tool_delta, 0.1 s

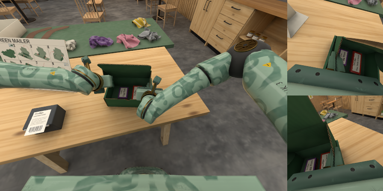R 31 397 360, 5 41 91, 100 5 -8, 2. L -187 380 359, -1 75 66, 100 -5 8, 2. Base. Head 0 53. Camera 529, 0 80 60, 100 0 0

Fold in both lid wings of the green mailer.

R489499501500507499498 L492500503500505501498 B500500500 E499500
